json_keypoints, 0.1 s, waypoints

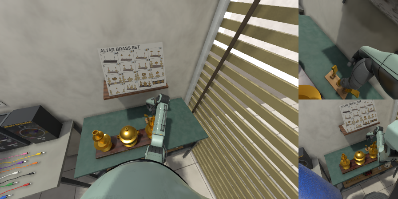R 675 -152 190, -1 1 -100, 94 35 0, 33, tips 20 19 149, 20 90 150, 8 52 90, -13 48 80. Base. Head -12 46. Camera 109 -17 936, 67 -15 -72, -21 -98 0
{"arm": {"points": [675.6, -152.9, 309.7, 649.9, -161.2, 189.9, 699.6, -142.8, 189.6], "thumb": [19.6, 19.2, 148.9], "index": [19.8, 90.3, 149.8], "middle": [7.8, 52.5, 89.7], "ring": [-13.4, 48.2, 79.8]}, "base": [0.0, 0.0, 0.000], "head": [-0.215, 0.810]}

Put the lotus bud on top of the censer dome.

{"arm": {"points": [689.4, -175.4, 276.6, 666.1, -187.1, 156.6, 712.8, -162.4, 156.7], "thumb": [19.4, 20.4, 148.9], "index": [19.6, 91.8, 149.2], "middle": [7.8, 53.4, 89.7], "ring": [-13.3, 48.2, 80.3]}, "base": [-0.1, 0.0, 0.000]}
